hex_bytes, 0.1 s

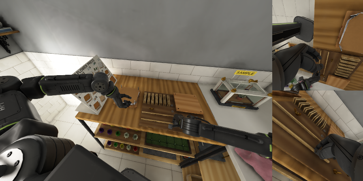R 245 557 278, 0 100 1, 19 -1 98, 0, tips 13 44 101, 16 51 107, 5 38 53, -9 35 47, -18 35 42. L -39 401 345, 78 44 45, 18 -84 51, 13, tips 13 -26 104, 20 -52 105, 5 -53 105, -8 -34 55, -18 -33 50. Base. Head 26 43. Camera 1400, 0 68 73, 100 0 0

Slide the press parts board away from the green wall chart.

8047F97FF800800800FFF80080080080281E805800800800800800800800800800800800800800800800D4A800800800800800800800800800800800800800800800800800800800800
